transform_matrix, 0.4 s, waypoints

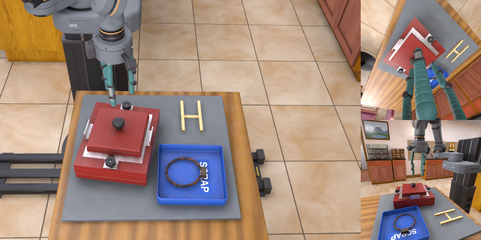R 473 141 1069, 1 1 -100, -97 24 -1, 67. Base. Camera 1354 245 1895, -68 6 -73, 4 100 5
matrix: -0.235 -0.972 0.012 0.473 -0.972 0.235 0.007 0.141 -0.010 -0.010 -1.000 1.069; gripper: 0.067
base: 0.000 0.000 0.000

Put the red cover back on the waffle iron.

matrix: -0.235 -0.972 0.003 0.432 -0.972 0.235 0.002 0.141 -0.002 -0.003 -1.000 1.096; gripper: 0.090
